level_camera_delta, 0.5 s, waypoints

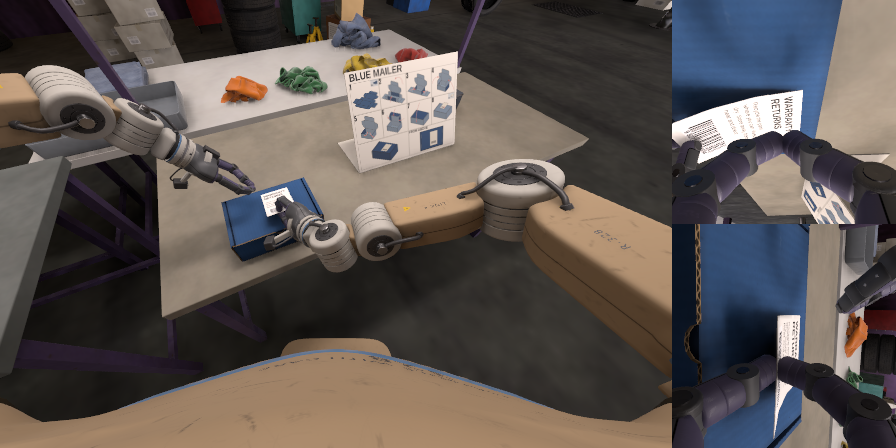R -137 434 344, -57 45 68, -19 -88 43, 0, tips 0 -10 144, 0 2 144. L -218 410 403, 53 82 24, -41 0 91, 0, tips 0 6 146, 0 -7 146. Base. Head 0 55. Camera 550, 0 82 57, 100 0 0

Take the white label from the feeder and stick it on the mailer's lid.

R499499500500500500501t500508496i500486492 L543531514t500498499i500504498 B500500500
